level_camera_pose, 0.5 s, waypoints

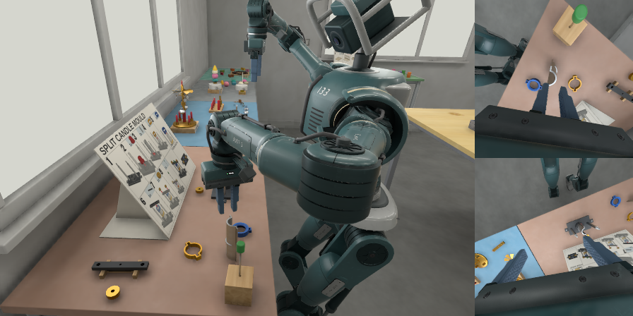R 69 165 1009, 1 100 0, -18 0 -98, 110. L -18 403 554, 1 100 1, -95 1 -32, 22. Base. Camera 558, 1 44 90, 100 -2 0
R517541502501600500482500402110 L496601388501600501405501468022 B500500500

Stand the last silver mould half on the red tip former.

L496614387501600499406501467022
